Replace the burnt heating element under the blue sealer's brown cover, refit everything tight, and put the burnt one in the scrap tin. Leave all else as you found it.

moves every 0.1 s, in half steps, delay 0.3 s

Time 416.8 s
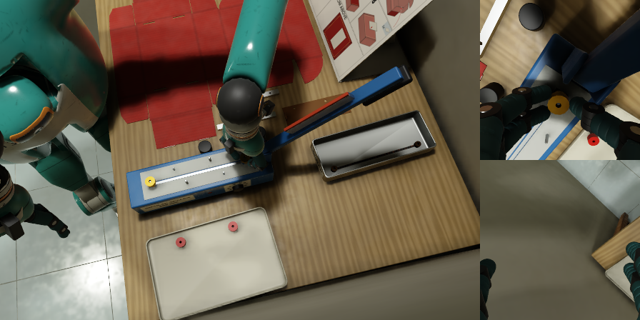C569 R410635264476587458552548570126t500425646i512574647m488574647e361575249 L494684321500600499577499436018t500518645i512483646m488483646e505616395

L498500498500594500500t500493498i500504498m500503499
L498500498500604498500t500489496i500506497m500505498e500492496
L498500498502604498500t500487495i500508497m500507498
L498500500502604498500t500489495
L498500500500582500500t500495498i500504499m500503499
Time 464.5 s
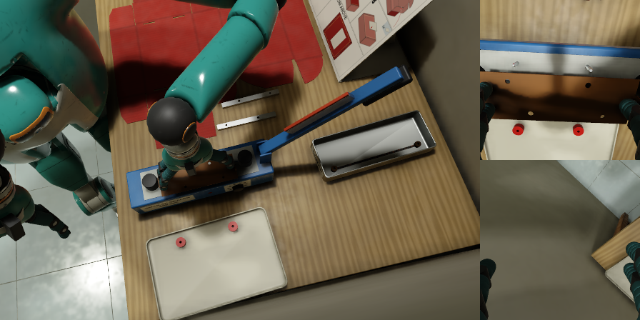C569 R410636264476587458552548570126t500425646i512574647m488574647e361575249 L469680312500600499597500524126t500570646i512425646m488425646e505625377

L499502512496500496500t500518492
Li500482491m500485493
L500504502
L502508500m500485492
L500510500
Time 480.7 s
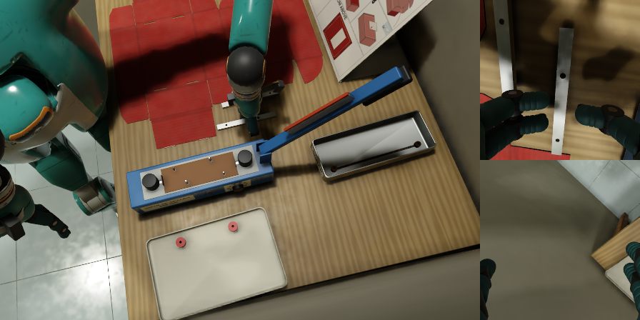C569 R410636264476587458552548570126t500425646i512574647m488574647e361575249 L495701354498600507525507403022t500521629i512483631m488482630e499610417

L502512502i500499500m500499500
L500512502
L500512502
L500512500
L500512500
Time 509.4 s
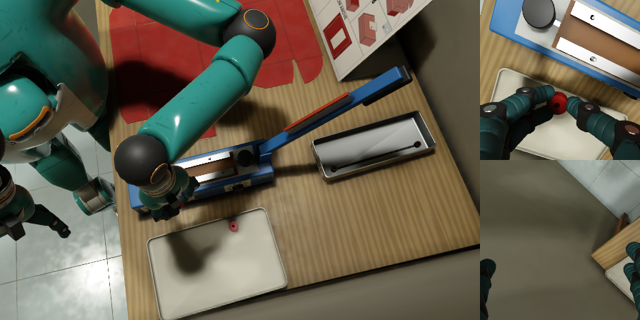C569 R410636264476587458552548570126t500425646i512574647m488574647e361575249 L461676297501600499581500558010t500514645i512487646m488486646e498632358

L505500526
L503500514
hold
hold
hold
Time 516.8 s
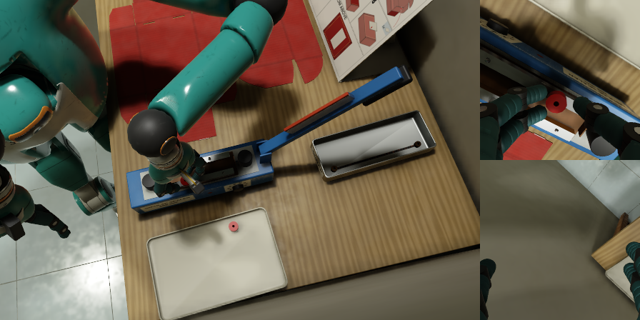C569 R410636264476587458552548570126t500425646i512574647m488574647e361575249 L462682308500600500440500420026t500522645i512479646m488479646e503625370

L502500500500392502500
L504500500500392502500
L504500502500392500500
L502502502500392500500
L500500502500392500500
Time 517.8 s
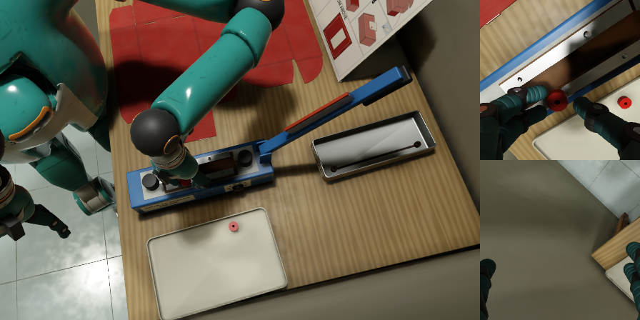C569 R410636264476587458552548570126t500425646i512574647m488574647e361575249 L463682308500600500598500481026t500522645i512479646m488479646e502631372

L500502502500434500500t500495500i500504500m500504500
L498504500500474502500i500504500
L500502500500494500500t500495500i500505500m500504500
Lt500501500i500505500m500504500
L500500500500500500500t500501500i500499500m500504500
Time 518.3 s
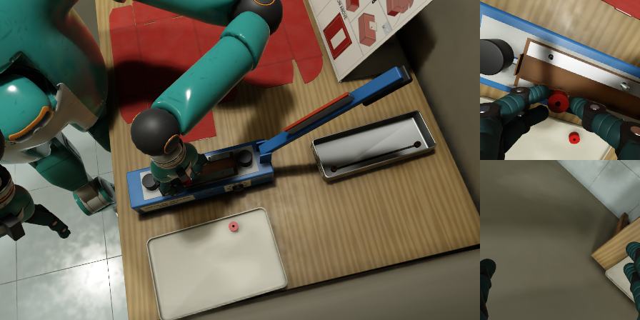C569 R410636264476587458552548570126t500425646i512574647m488574647e361575249 L463682308500600500582500557018t500517645i512483646m488483646e502633372

Li500499500m500504501
L500502500500508500500t500498499i500502499m500500499
L502502500500546500500t500494498i500506498m500502499
L502500500500584500500t500493498i500507498m500503498
L500500498500604500500t500495499i500505499
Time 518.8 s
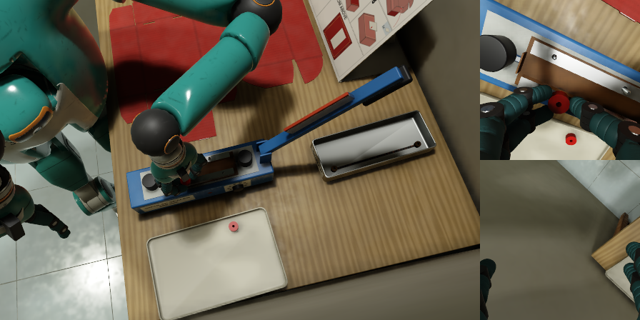C569 R410636264476587458552548570126t500425646i512574647m488574647e361575249 L463683308500600500582500558015t500517646i512484647m488487647e502633372

L500500498500608498500t500495498i500506498m500504498
L500500498500608498500t500494498i500507498m500505499
L500500498500610498500
L500500498500608500500
L500500498500610498500m500504498
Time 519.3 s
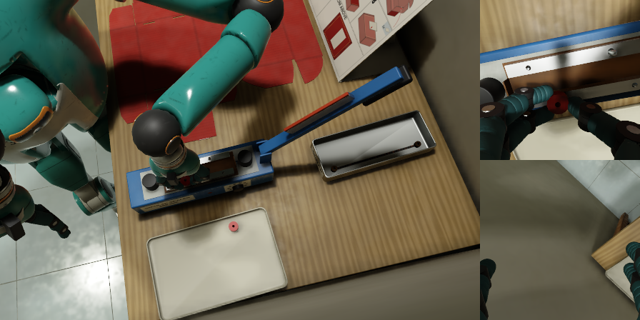C569 R410636264476587458552548570126t500425646i512574647m488574647e361575249 L463683308500600499598500480012t500515645i512485647m488487646e503630371

L500500498500610498500
L500500498500608498500t500493497i500508497m500505498
L498500498502608498500t500492497m500506498
L498500498502608498500t500491496i500509496m500507497
L498500498500610500500i500509497e504482498
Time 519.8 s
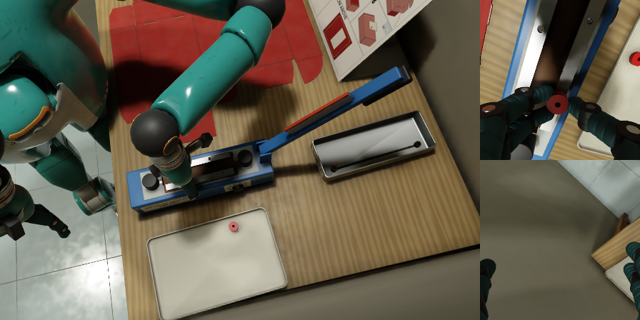C569 R410636264476587458552548570126t500425646i512574647m488574647e361575249 L462683308500600499534499406012t500515645i512485647m488487646e503627371

L498500498500608500500t500492497
L500498500500608500500
L500498500500610500500
L498500500500608498500
L498500500500608498500
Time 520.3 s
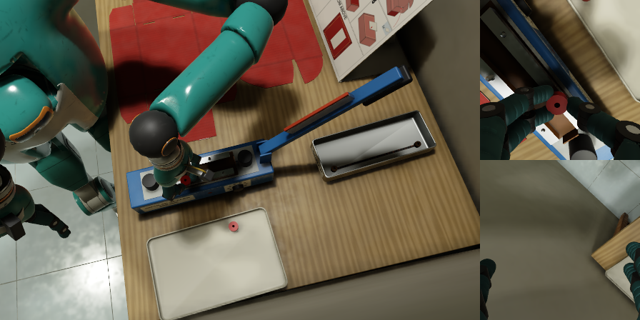C569 R410636264476587458552548570126t500425646i512574647m488574647e361575249 L462683308500600500447500415011t500514645i512485646m488487646e504624370

L500498500500610500500
L500498500500610500500
L500500498500608500500
L500500498500610500500
L500498500500610500500
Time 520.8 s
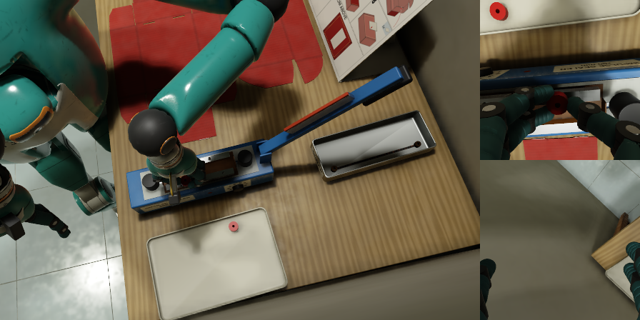C569 R410636264476587458552548570126t500425646i512574647m488574647e361575249 L462683309500600500401500510011t500515645i512486646m488487646e504622370

L500498500500608500500e500484500
L500500498500608498500
L500500498500610498500t500492497i500508497m500505499
L500500498500610500500t500491496m500505499
L500498498500602500500t500493497i500506498m500504499
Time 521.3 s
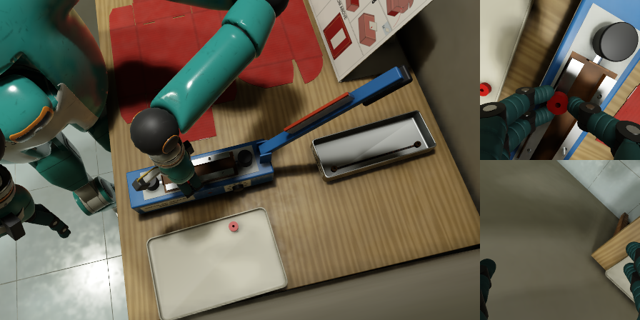C569 R410636264476587458552548570126t500425646i512574647m488574647e361575249 L462683309500600500456500590011t500515645i512486646m488487646e504619371

L500498500500566500500t500498499i500502499m500501499
L498496500500520500500t500501500i500499500m500499499
L498496500500462500500t500502500i500498500m500498500
L498496500500416500500t500503500i500497500m500497500
L498498500500394502500t500504500i500496500m500496500
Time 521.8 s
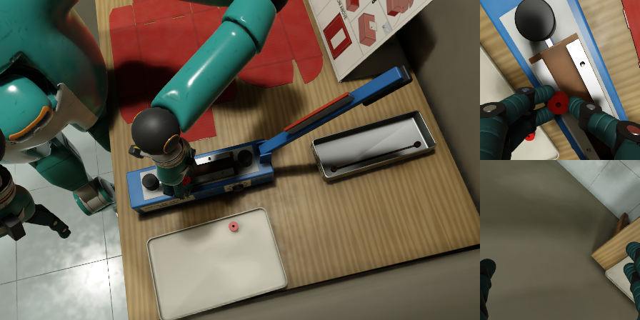C569 R410636264476587458552548570126t500425646i512574647m488574647e361575249 L463683309500600499533501594012t500516645i512486647m488487646e504617371

L496498500500392502500t500504500i500495500m500494500
L498498500500392502500e500502498
L498500498500392500500t500501500
L498500498500390500500
L498500498498390500500
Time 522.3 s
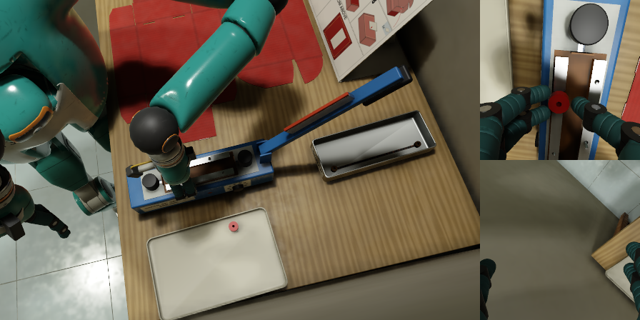C569 R410636264476587458552548570126t500425646i512574647m488574647e361575249 L462682309500600500455500589023t500521645i512481647m488481646e504619371

L500500498498390500500
L500500498500392502500
L500500498500392502500
L502500498500390502500
L502500498500390500500e500502500
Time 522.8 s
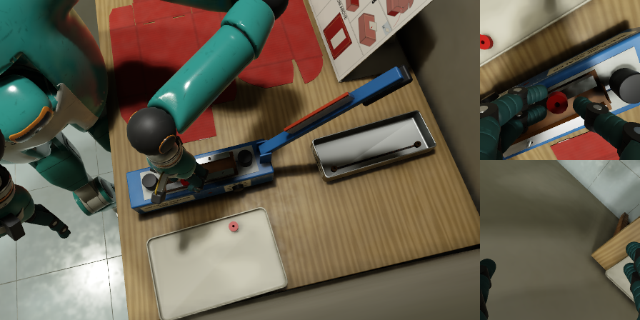C569 R410636264476587458552548570126t500425646i512574647m488574647e361575249 L462682308500600499400500508026t500522645i512479647m488479646e504621370

L502500498500392500500
L502500498498392500500
L502500500498392502500
L502500500500392502500
L502500500500392500500
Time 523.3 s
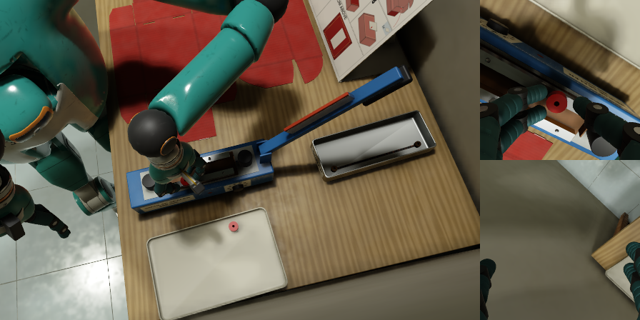C569 R410636264476587458552548570126t500425646i512574647m488574647e361575249 L462682308500600500440500420026t500522645i512479647m488479646e504623370

L502500500500392500500
L502500500500392502500
L502500500500390502500
L502500502500390500500
L502500502500392500500
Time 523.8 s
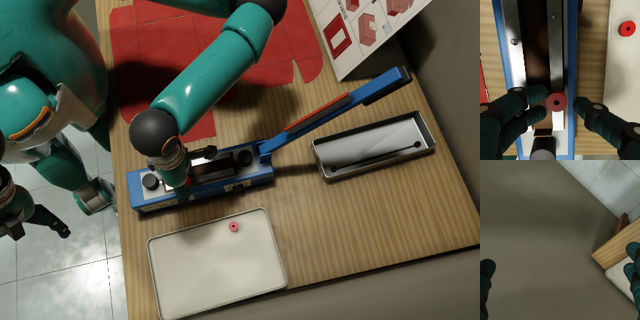C569 R410636264476587458552548570126t500425646i512574647m488574647e361575249 L462682308500600499526499404026t500522645i512479647m488479646e503626371

L500500502498392500500e500504504
L500502502500390500500
L500502504500392502500t500498500i500502500m500502501
L500504502500392502500t500497499i500503499m500501500
L500504502498398500500t500497500i500503500m500502500
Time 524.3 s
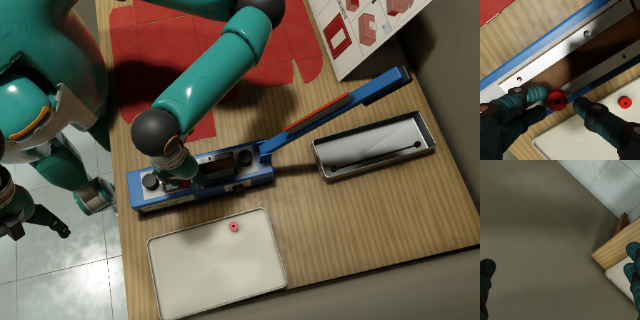C569 R410636264476587458552548570126t500425646i512574647m488574647e361575249 L463682308500600499596500472026t500522645i512479647m488479646e503629371

L500504502500434500500t500496500i500505500m500505500
L500502500500474500500t500496500
L500502500500494500500t500496500i500505500m500505500
L500500500t500496500i500499500m500505500
L500500500t500501500i500499500m500505500
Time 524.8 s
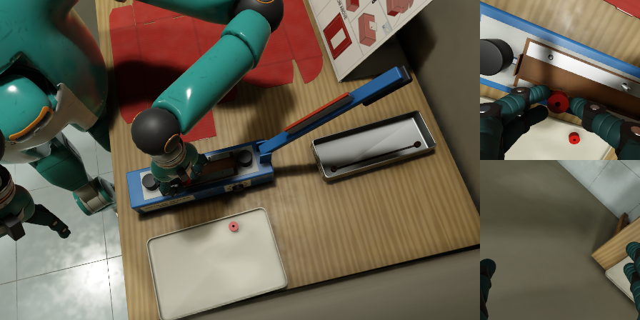C569 R410636264476587458552548570126t500425646i512574647m488574647e361575249 L463683309500600500583500556019t500518645i512483647m488481646e502632372

Lt500499499i500503499m500501499
L500500500500508500500t500495498i500507498m500503498
L500500500500544500500i500506498
L502500498500584500500t500494498m500504499
L502500498500604500500t500493498i500505499m500504499
